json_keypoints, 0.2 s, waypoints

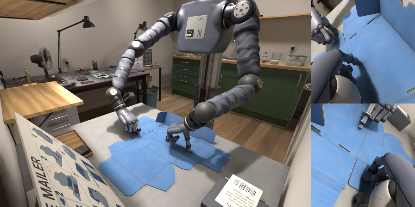R 554 -24 -2, -1 10 -99, -4 99 10, 13, tips 18 27 106, 17 67 108, 6 43 74, -10 40 66, -22 39 60. L 475 195 12, 2 -1 -100, -11 99 -1, 72, tips 15 13 123, 15 -104 124, 6 -43 74, -10 -40 66, -21 -39 60. Base. Camera 931 529 440, -64 -66 -39, -72 69 0
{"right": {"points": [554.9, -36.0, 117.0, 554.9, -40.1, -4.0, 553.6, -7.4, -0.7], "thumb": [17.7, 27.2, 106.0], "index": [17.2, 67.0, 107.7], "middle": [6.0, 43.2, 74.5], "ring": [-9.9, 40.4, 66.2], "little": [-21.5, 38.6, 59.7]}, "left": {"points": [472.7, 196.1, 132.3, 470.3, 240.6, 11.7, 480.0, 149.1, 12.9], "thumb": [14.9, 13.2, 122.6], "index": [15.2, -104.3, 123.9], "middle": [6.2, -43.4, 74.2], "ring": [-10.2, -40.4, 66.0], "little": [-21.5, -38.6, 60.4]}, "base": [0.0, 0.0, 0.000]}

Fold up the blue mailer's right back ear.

{"right": {"points": [556.6, -18.2, 119.0, 556.8, -22.7, -2.0, 555.5, 10.4, 1.3], "thumb": [17.6, 27.2, 105.9], "index": [16.9, 67.1, 107.7], "middle": [5.9, 43.7, 74.4], "ring": [-10.0, 40.7, 66.3], "little": [-21.3, 38.5, 59.7]}, "left": {"points": [469.2, 196.5, 110.3, 465.0, 235.4, -9.6, 472.0, 158.2, -9.8], "thumb": [18.0, -2.7, 126.8], "index": [18.7, -91.8, 127.4], "middle": [6.2, -43.4, 74.1], "ring": [-9.5, -40.6, 66.3], "little": [-21.2, -38.6, 60.2]}}
